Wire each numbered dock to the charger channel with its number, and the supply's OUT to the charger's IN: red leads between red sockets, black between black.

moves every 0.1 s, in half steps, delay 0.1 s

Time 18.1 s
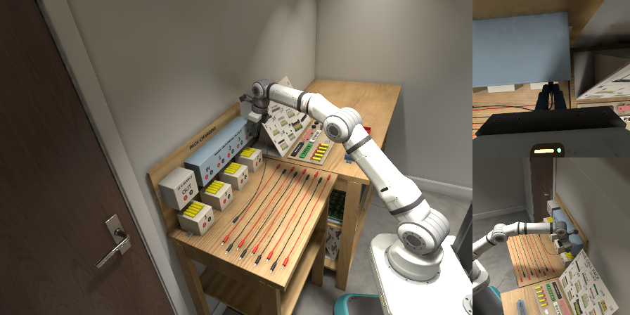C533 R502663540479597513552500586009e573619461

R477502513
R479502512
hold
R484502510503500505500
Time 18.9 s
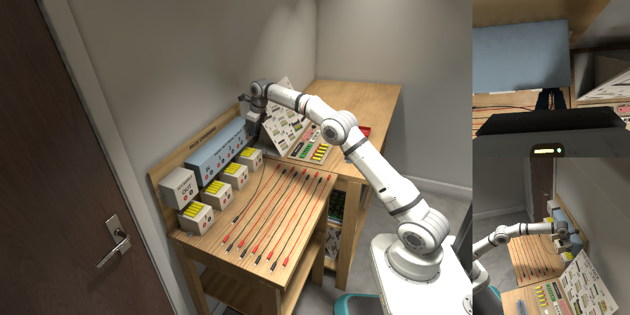C533 R501663541478597513552500585009e572620462

hold
R500502500500500500512
hold
hold
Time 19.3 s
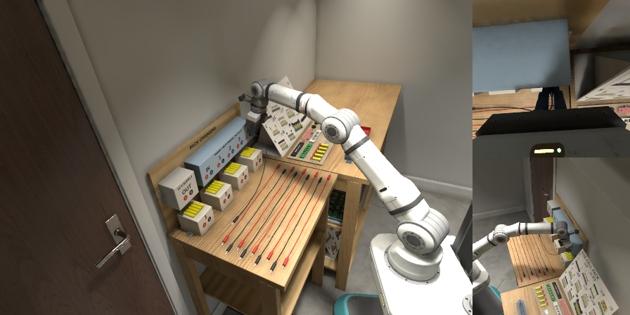C533 R501664541478597514552500585014e572620462

R500498500
hold
R503492499
R505486497500502500500
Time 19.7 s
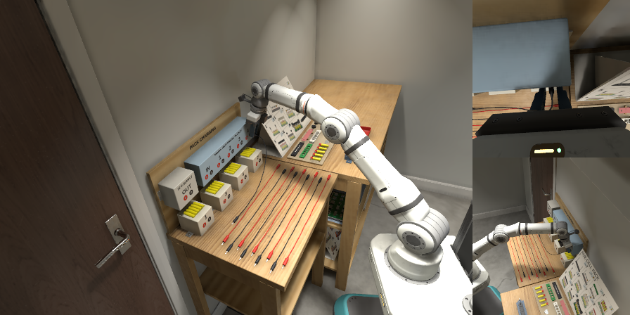C533 R501663541478597514552500585021e572620462

R515480492500506500500
R523480487500512500500
R534482480502520501500
R538486473502528501500
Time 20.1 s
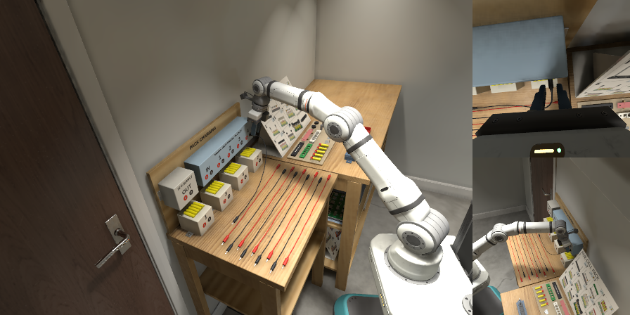C533 R505660539479597515557500582021e576614457

R538496468502534501500
R532506466502538501500
R524514464502538501500
R519516460502538501500
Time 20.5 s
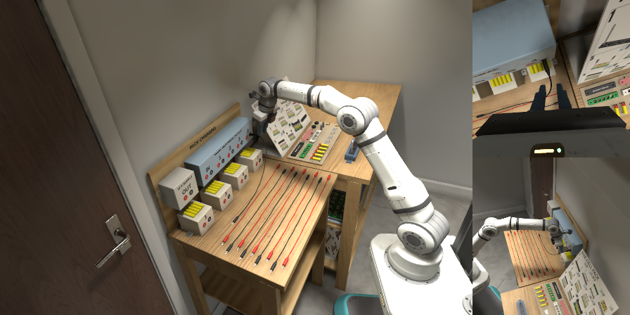C533 R512660532483596521576499565021e582604447

R517518461503538499500
R517518461503538499500
R516518463502538501500
R518520464502538501500
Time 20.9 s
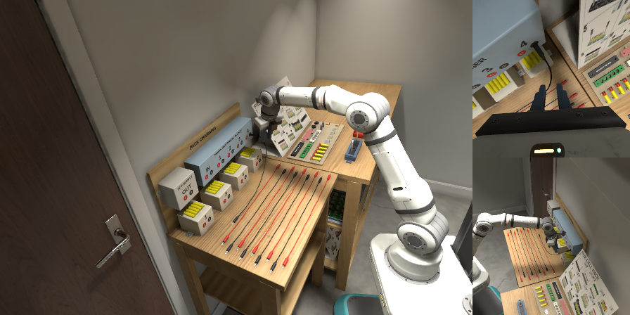C533 R515663525489596527589498545021e585600442

R517526474502538501500
R514530483502538501500
R513538498502538501500
R513544506502540501500
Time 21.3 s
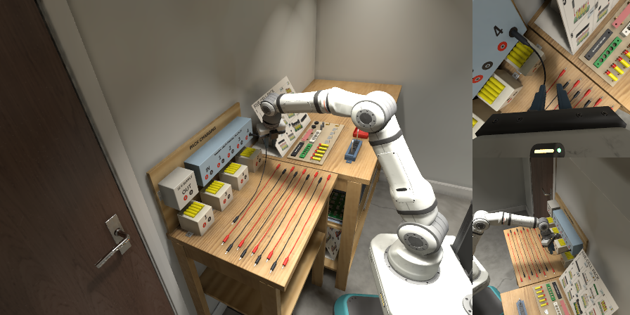C533 R519669519497595531599498515021e585598437

R512548514502540501500
R511548516502538501500
R513550517502538501500
R514550515502538501500
